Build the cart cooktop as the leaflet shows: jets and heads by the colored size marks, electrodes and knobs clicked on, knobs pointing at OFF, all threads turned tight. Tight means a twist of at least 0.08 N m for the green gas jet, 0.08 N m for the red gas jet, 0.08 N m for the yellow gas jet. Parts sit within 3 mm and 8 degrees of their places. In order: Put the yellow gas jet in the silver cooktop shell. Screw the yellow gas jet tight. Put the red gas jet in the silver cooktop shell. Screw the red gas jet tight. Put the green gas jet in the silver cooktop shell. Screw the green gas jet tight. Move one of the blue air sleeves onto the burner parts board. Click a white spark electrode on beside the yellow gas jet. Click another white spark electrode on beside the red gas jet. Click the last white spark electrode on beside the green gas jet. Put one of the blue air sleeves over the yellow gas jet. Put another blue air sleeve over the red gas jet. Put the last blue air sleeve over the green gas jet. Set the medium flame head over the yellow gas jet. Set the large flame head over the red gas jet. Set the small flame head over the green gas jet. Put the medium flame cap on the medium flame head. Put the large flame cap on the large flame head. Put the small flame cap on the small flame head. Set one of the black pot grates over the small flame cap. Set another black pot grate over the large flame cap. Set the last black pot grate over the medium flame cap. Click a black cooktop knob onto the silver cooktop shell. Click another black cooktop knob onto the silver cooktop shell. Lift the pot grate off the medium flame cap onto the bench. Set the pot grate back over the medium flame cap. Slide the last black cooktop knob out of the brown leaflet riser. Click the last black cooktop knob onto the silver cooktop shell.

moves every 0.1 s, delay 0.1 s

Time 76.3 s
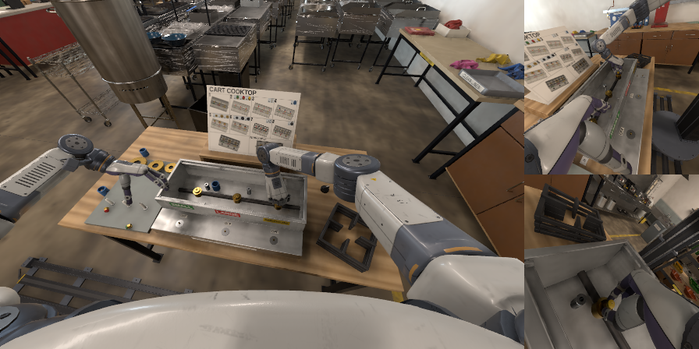C552 R519666344500600500529500404004t516534624i515560625m507545563r490542557l478541551e557585314 L403628331523587456411500454096t515512623i521394624m504394625r487393622l472396602e366578264 E500552

R500499501501532500500t503532485i507466482
R500499501500527501500t503531485i507466481
R500499501500528501500
R500499501500529500500
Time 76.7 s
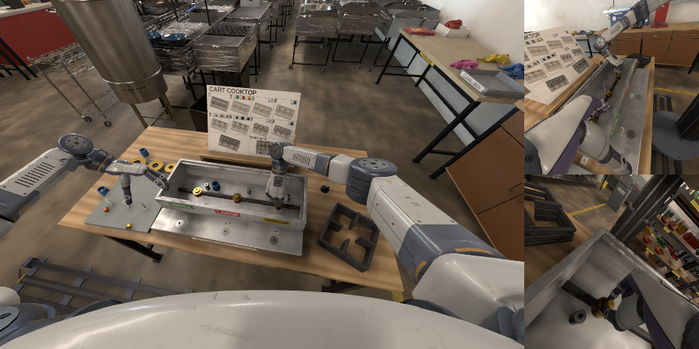C552 R519666344500600500476500403003t517534623i516560625m507545563r490543556l478541551e566587313 L403628331523587456411500454096t515512623i521394624m504394625r487393622l472396602e366578264 E500552

R500499501500529500500e528501493
R500499501501529501500
R500499500501529501500
R500499500501529500500
